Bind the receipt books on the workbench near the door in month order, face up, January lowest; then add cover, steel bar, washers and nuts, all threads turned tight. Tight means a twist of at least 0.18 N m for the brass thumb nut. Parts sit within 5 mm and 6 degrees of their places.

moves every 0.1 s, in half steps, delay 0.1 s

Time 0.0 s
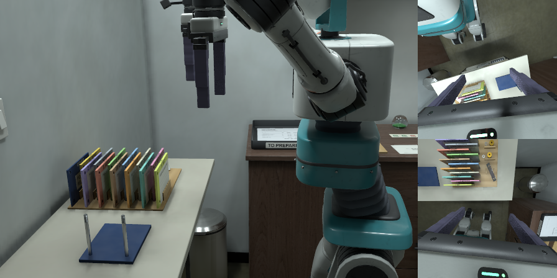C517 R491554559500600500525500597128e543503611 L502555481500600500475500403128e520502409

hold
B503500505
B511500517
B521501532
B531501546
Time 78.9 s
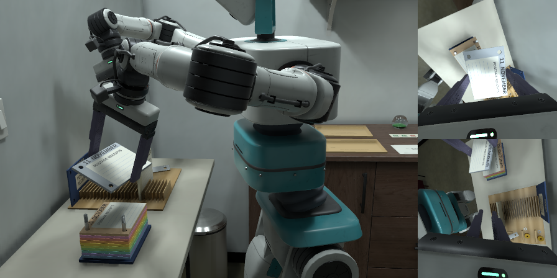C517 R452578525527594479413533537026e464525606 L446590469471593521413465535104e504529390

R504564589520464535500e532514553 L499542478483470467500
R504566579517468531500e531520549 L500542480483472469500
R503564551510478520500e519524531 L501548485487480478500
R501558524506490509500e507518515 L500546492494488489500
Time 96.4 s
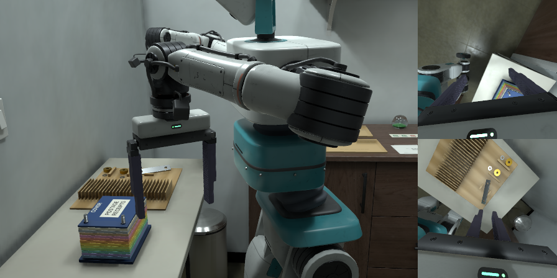C517 R461594578500600500458500591026e500540642 L484595428499600501410500457122e538536375

B500500501
B497500509
B493500525
R502498498 L504500499500498500500 B489500542
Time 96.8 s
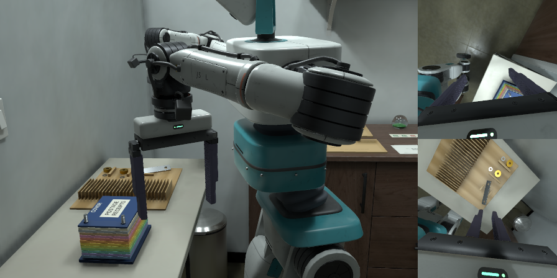C517 R461595577501600500456500590026e499540641 L486595427500600500410500456122e539536375

L504500497 B486499554
L502500498 B484499561
R500500500 B484499564
B485499561
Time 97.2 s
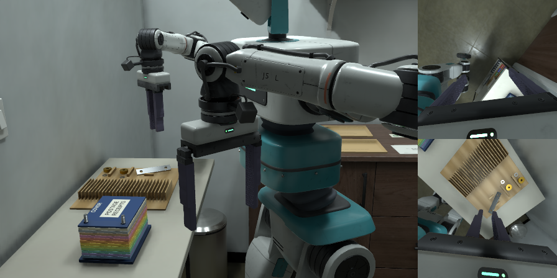C517 R457594562501600500441500581026e485539633 L509595418500600500420500440122e567536376

B487499552
B490500539
B494500523
hold
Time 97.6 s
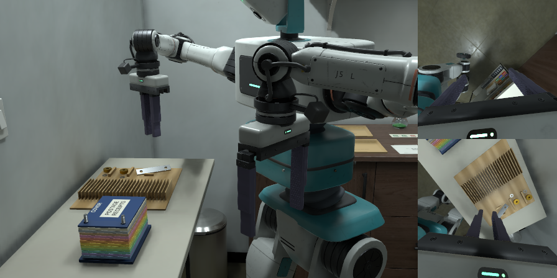C517 R457594549500600500431500572026e472539622 L527595414499600500429500430122e595536382

R497502504 L496500501
hold
R500500500 L500500500
hold
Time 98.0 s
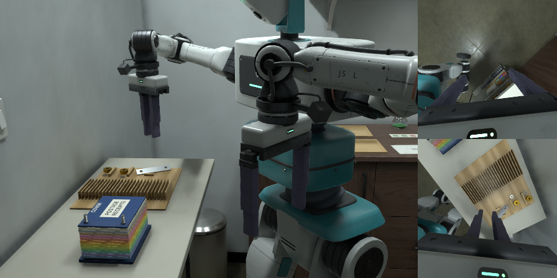C517 R456595549501600500430500571026e472540621 L528595414500600500430500429122e596536383

hold
hold
R501474506502500500500
R502454516508504503500
R506470545521524511500
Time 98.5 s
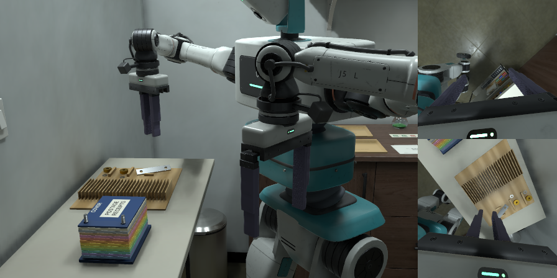C517 R456592549500600501430500571026e471539621 L528595414500600500430500429122e596536383

R510502574534544519500
R510554572532552520500
R509600556524550519500
R506618543518530515500
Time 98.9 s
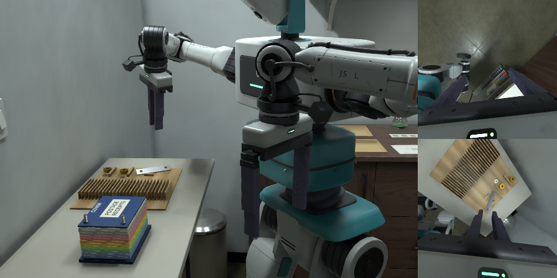C517 R458591560492598519449480584026e472539621 L528595414500600500430500429122e596536383

R505614535515510508500
R505594523511502506500
R503568510e491506489
R502536502
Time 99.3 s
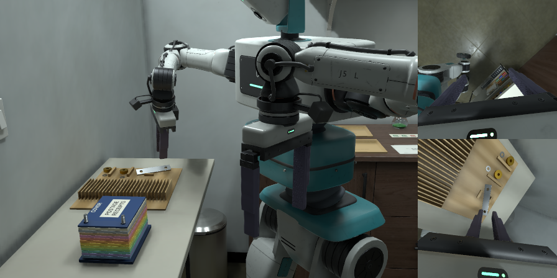C517 R459618570488593535468463587026e471545621 L528595414500600500430500429122e596536383

R500510500
hold
hold
R500502502492498497510
